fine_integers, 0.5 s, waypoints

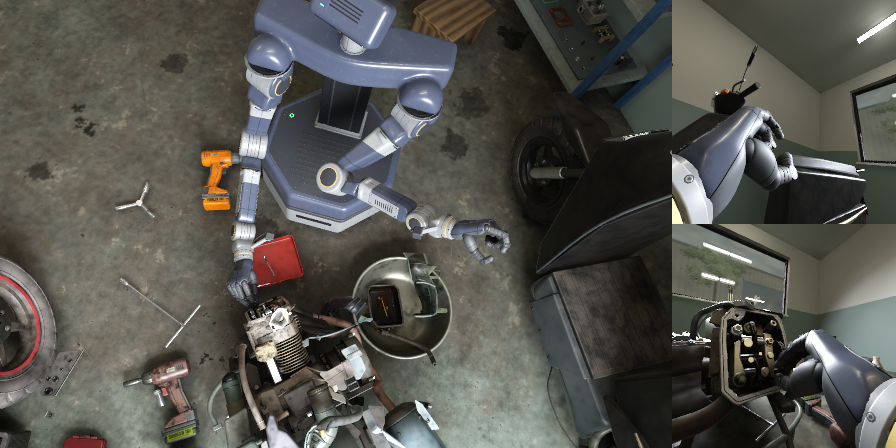R 641 -96 288, 70 57 -43, 63 -21 74, 3, tips 15 38 124, 24 58 125, 6 54 125, -10 40 61, -21 40 55. L 453 484 677, 66 75 4, 41 -31 -86, 12, tips 18 -28 106, 17 -66 108, 6 -43 74, -10 -40 66, -22 -39 60. Base. Camera 881 62 1641, -38 1 -92, -24 97 11
64120,-9632,28776,17136,18707,15877,324,1480,3790,12374,2378,5796,12514,551,5431,12493,-982,4000,6116,-2080,3954,5534,45305,48355,67701,-16150,1481,-9892,1225,1785,-2751,10613,1745,-6649,10762,638,-4303,7360,-997,-4016,6585,-2151,-3893,5956,0,0,0

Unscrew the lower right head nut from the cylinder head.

64174,-9651,28823,14954,19650,15143,0,1677,5237,11861,2255,5012,12318,559,4690,12208,-970,4083,5672,-2128,4092,5136,45326,48350,67691,-16150,1481,-9893,1282,1778,-2747,10605,1740,-6655,10762,639,-4394,7304,-1002,-4007,6584,-2157,-3902,5999,4,-2,1
